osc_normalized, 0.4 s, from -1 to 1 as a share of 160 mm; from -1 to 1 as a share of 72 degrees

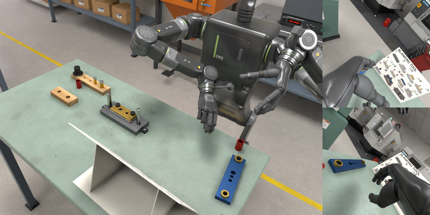R 363 88 109, 41 15 -90, 69 59 41, 30, tips 15 24 124, 23 69 126, 6 69 125, -10 40 66, -21 39 60. L 405 216 370, 57 -68 -47, -55 -73 40, 96, tips 15 12 123, 21 -106 124, 4 -106 125, -13 -107 122, -28 -104 102. Base. Camera 1087 369 816, -63 -45 -63, -61 79 5

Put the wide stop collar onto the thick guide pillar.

[-0.202, 0.273, -0.047, -0.145, -0.028, 0.172, 0.37, 0.000, 0.000, 0.000, 0.000, 0.000, 0.000, 0.000, 0.000, 0.000, 0.000, 0.000, 0.000, 0.000, 0.000, 0.000, 0.000, 0.001, 0.000, 0.000, 0.000, 0.000, -1.00, 0.000, 0.000, 0.000, 0.000, 0.000, 0.000, 0.000, 0.000, 0.000, 0.000, 0.000, 0.000, 0.000, 0.000, 0.000, 0.000, 0.000, 0.000]
